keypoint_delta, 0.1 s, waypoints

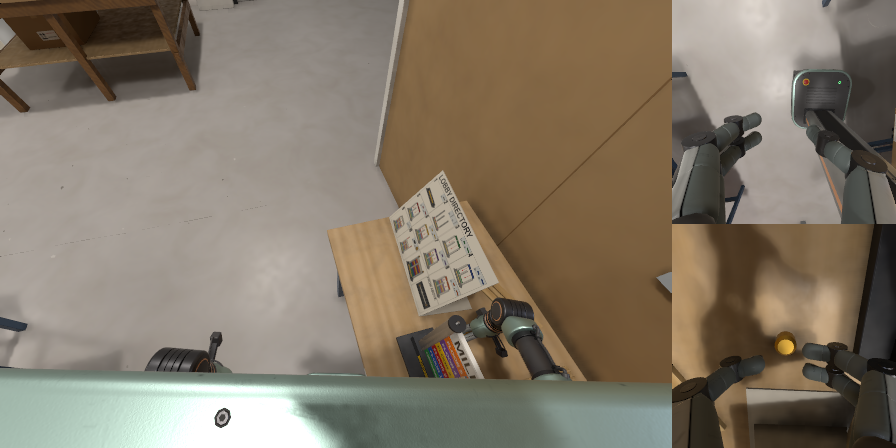R 430 900 178, 0 100 0, -97 0 -24, 36, tips 0 -27 130, 12 26 131, -12 26 131. L -250 702 36, -3 100 0, 100 3 -6, 49, tips 0 34 146, 12 -32 146, -12 -32 146. Base. Camera 943, 0 83 55, 100 0 0

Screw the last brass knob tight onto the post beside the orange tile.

R499540498504500503495500500t500500500i500499500m500500500 L501500501504500499495500499t500499500i500500500m500500500 B500500500
